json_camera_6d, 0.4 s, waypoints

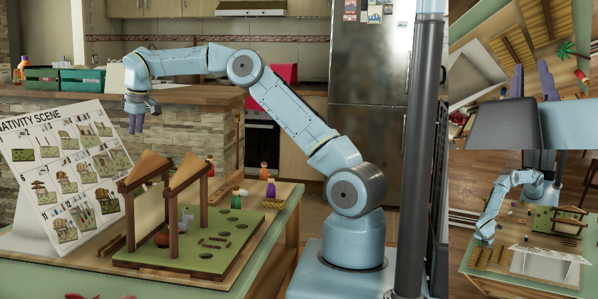R -267 -58 1558, -15 94 30, 51 -18 84, 22. Base. Camera 446, 0 -98 -21
{"arm": {"position": [-0.267, -0.058, 1.558], "rotation": [-0.843, -0.284, 0.456, 0.515, -0.183, 0.838], "gripper": 0.022}, "base": [0.000, 0.000, 0.000]}

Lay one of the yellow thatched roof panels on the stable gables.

{"arm": {"position": [-0.279, 0.024, 1.655], "rotation": [-0.917, -0.274, 0.290, 0.349, -0.202, 0.915], "gripper": 0.022}, "base": [0.000, 0.000, 0.000]}
